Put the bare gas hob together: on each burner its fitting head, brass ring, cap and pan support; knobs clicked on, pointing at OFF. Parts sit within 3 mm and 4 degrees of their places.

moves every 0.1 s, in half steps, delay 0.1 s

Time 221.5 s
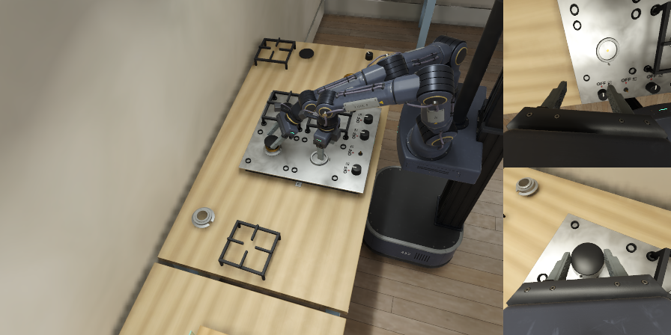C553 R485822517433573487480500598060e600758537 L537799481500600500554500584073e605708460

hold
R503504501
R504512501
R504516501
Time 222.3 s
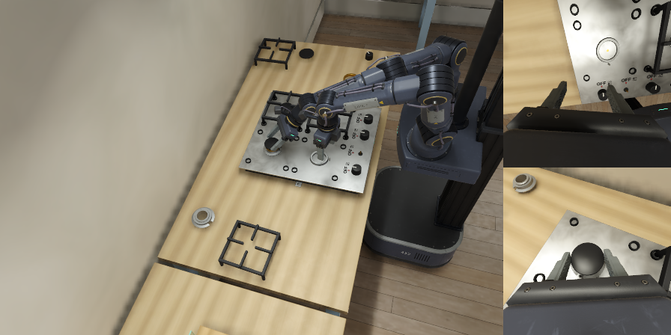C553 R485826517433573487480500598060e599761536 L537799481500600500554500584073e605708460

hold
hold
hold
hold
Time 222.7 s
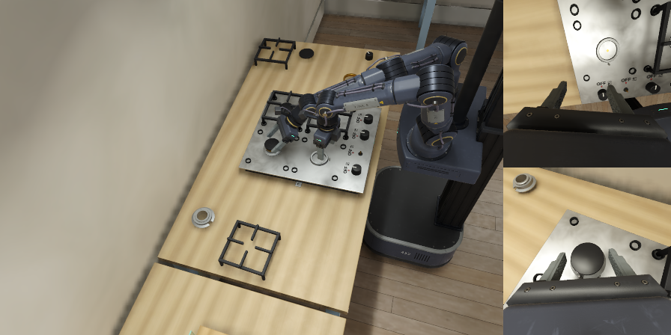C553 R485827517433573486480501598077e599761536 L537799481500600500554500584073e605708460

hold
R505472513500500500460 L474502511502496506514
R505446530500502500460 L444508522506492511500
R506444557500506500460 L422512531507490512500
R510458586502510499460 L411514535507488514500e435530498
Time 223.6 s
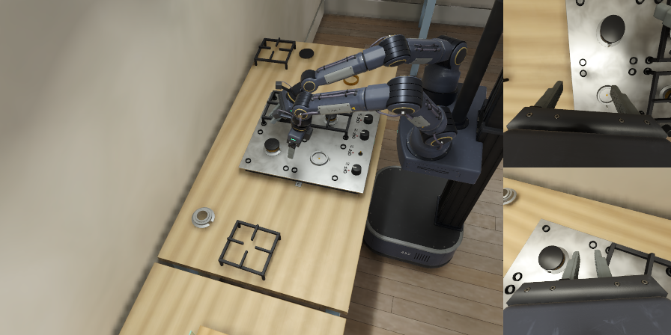C553 R487815543432573492489500599026e601745545 L507804492484598508542500591087e587716461

R511496613500512500500 L397516538508486521500
R512498608500510500500 L400516536505486519500
R513498612500510500500 L399520537505484519500
R513498610500510500500 L400520536506486521500
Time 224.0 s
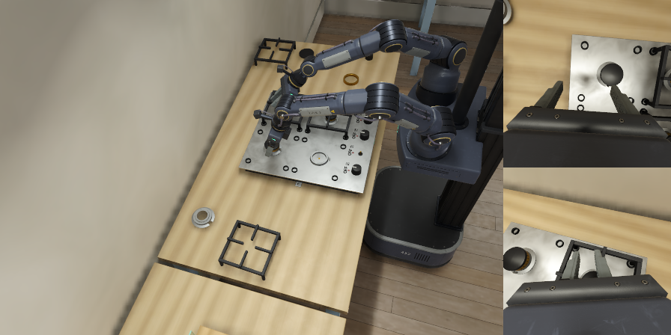C553 R490815567432573497496501600026e600738556 L485808500469595510532500595087e574725467

R511498611502510499500 L402522534506486521500
R511498613502510499500 L400524534506486521500
R513498610500510500500e493496556 L402528536503486520500
R513498612500512500500 L406532534503486520500
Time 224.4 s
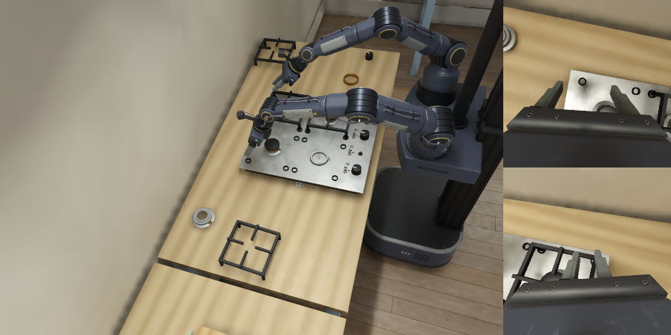C553 R492815591432573503504500600026e598734570 L463814507455589510521500598087e562737475

R513500610500512500500 L415536529503486520500
R513498612500510500500 L426540525502486518500
R513500610500510500500 L449540517502490516500
R511500613501510502500 L468538512500492513500
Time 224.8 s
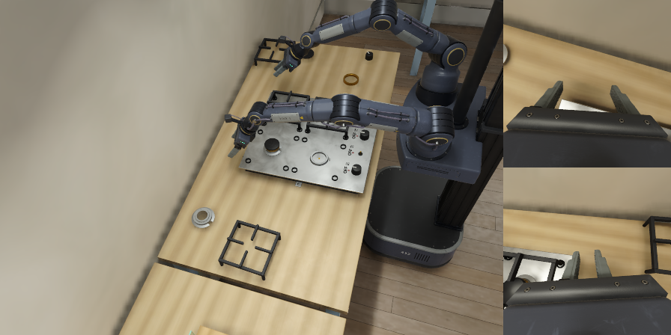C553 R494815612432573507511500599026e597733582 L447821513445583507512500599087e552753487

R513500610501510502500 L486520503
R513500612500510500500e491524550 L499506503
R512502608500510500500 L504496499501500502500
R513504610500510500500 L504498499
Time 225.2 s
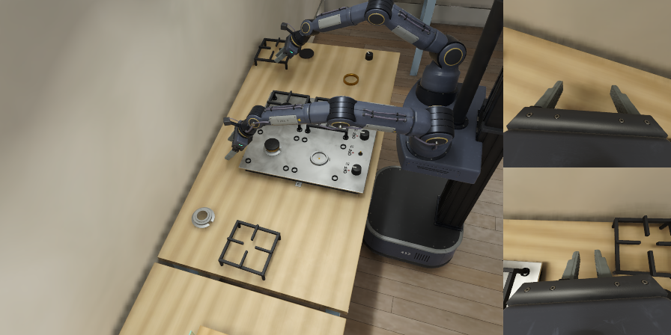C553 R496815640433573513519500598026e597736595 L442827514440580505509500600087e550759490

R512506608500510500500
R514508608500510500500
R514512601501510502500
R511516588501510502500
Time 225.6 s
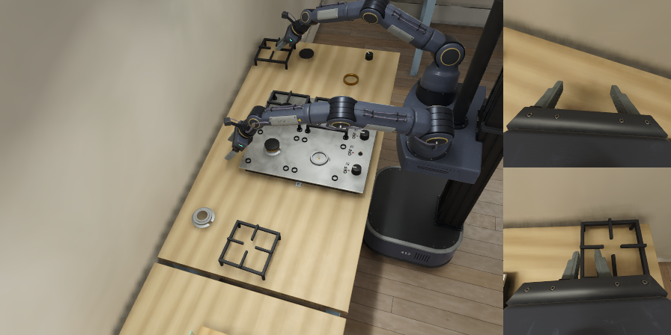C553 R498817663435573518527500596026e595743607 L442827514440580505509500600087e550759490

R508520567500508500500
R506522545500506500500
R504512522
R505504507
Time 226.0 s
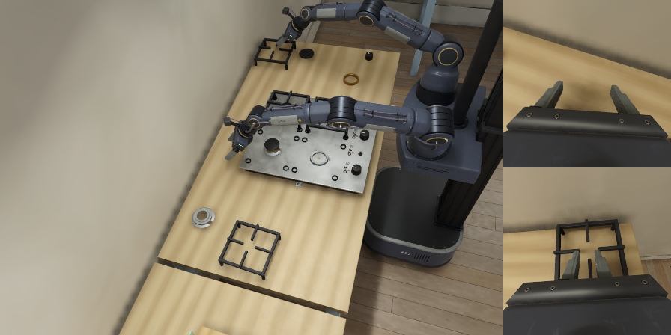C553 R499822677436573521532500595026e594752616 L442827514440580505509500600087e550759490

hold
hold
hold
R502498499
R502508499
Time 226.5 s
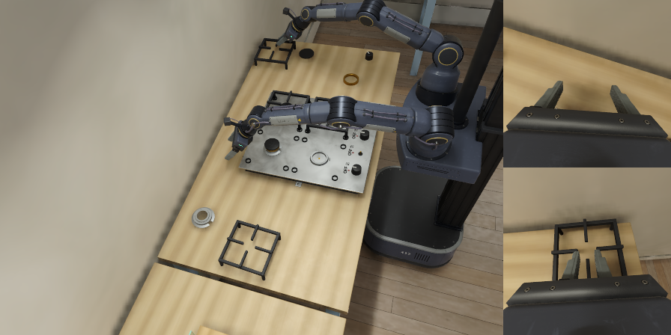C553 R500822677435573522532500595026e594752616 L442827514440580505509500600087e550759490

R502528499e490524502
R502540499e490528502
R502540499e491528505
R504530499e496522506
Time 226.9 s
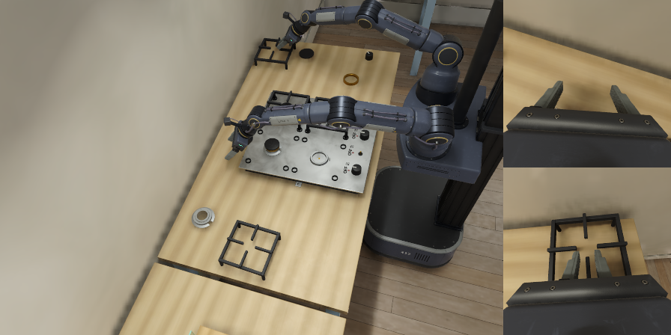C553 R499829677435573522532500595026e593755617 L442827514440580505509500600087e550758490

R504520499e497518503
R502512499
hold
hold
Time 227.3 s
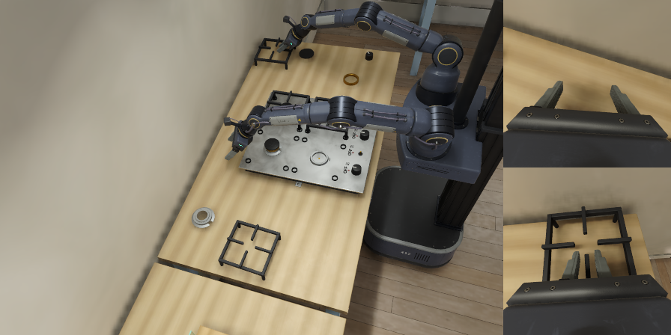C553 R499833677435573522532500595026e593758617 L442827514440580505509500600087e550758490

R504496499500500500474
hold
hold
hold
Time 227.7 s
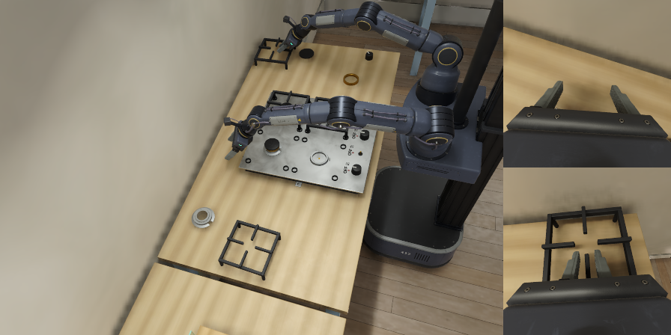C553 R499833677436573522532500595026e593758617 L442827514440580505509500600087e550759490

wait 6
R503500497
hold
hold
R502468495 L508470497499496498500
R504436492 L514440493500492494500
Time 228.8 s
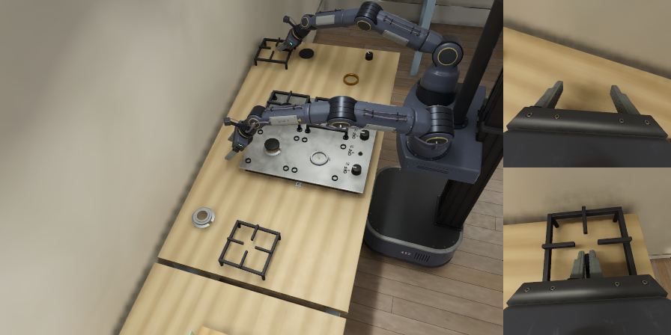C553 R499833677435573522532500595008e593758617 L442827514440580505509500600087e550759490

R499400485 L530418483499490492500
R501388474 L547420472499488492500e525438480
R499394451 L563428462501488491500
R499408432 L574440452500486489500
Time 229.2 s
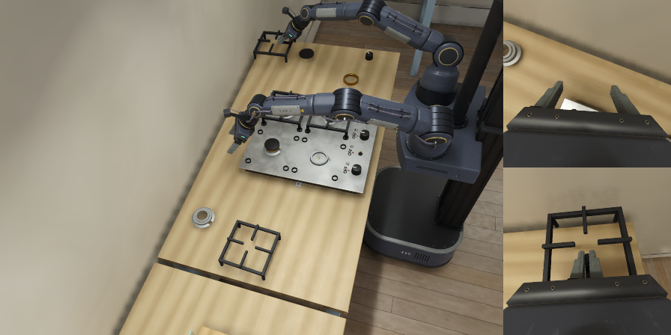C553 R500820674437574521532500595008e595748612 L446814512443582501503500600087e555747488

R495436410 L583452446500486487500
R495458400e505460426 L589464446500486489500
R496480391e504470422 L592474443502486489500
R497488393e505476426 L594480442502486489500
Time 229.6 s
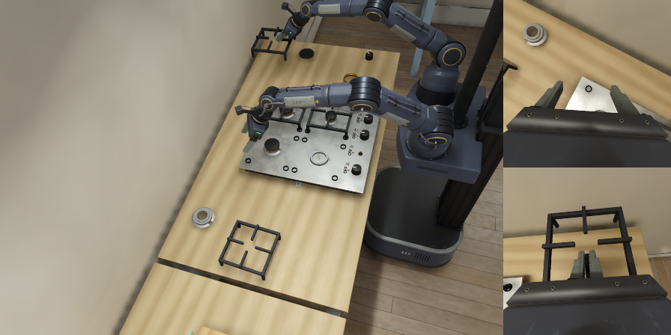C553 R499804655436574522532500595008e597736598 L464801500450587496491500600087e566730479

R497494388e505482426 L596484442502486489500
R498496390e505488426 L596490444502488489500
R497496393e507494425 L595496444502488489500
R496494389e507500421 L596498444502486489500
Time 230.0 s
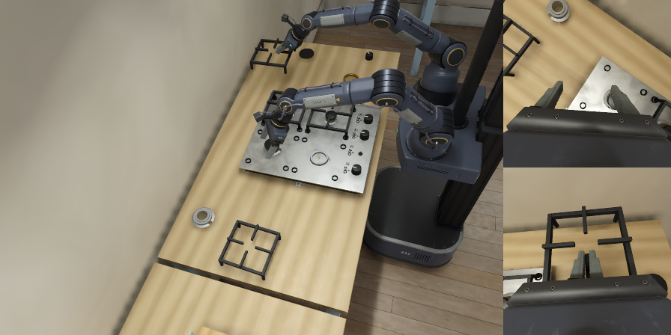C553 R498803632436574522532500595008e599732581 L484798488458590493482499598087e580718471

R497494388e509506420 L596498444502486489500
R499494392e511510424 L593498445502486489500
R499496392501498504500e512514423 L595500444502486489500
R498494390 L596500444502486489500
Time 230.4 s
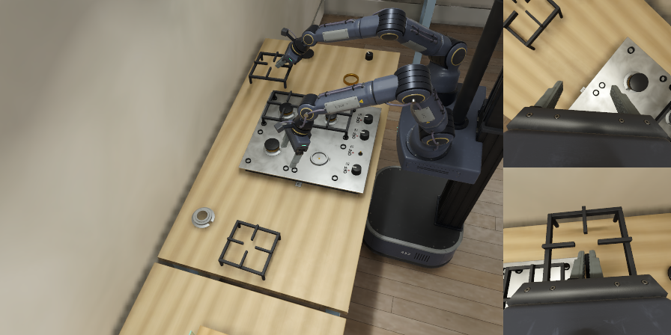C553 R497803611436574522532500595008e601733563 L502798477465593491473499596087e595711465

R499494392 L597500445504486488500
R498494394 L595500446505486490500
R496494395 L593498447503488490500
R496494391 L593498447503488490500
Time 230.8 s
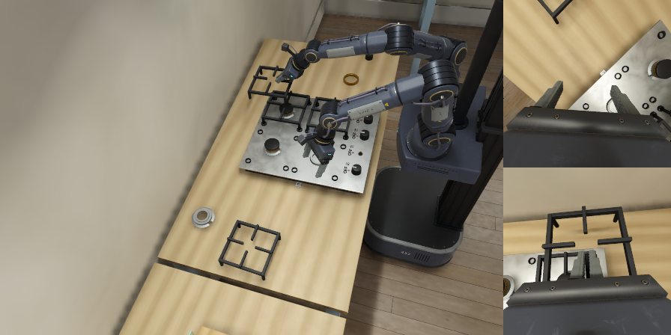C553 R496803584436574522532500595008e605737547 L525798463475596490461499592087e610706462

R498492390 L588498451505488490500
R499494392e515544441 L580498456505488490500
R498494394 L564498466502490493500
R497494393 L550500473501492496500
